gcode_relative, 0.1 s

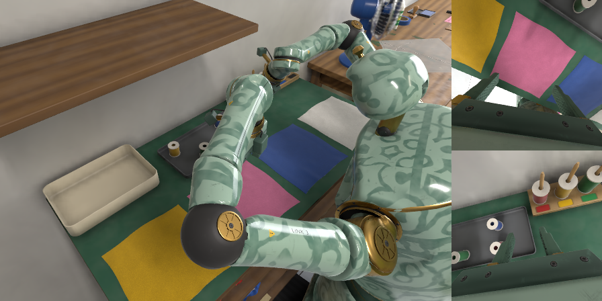R 605 -172 915, 52 -15 -84, -26 -97 1, 50. L 453 165 949, 0 0 -100, 0 -100 0, 110. Base. Camera 229 608 1480, 38 -61 -69, -85 -53 0

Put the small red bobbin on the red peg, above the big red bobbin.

T1 G91 G1 X-0.1 Y17.0 Z-2.3 A0.0 B0.0 C1.0 S50.3
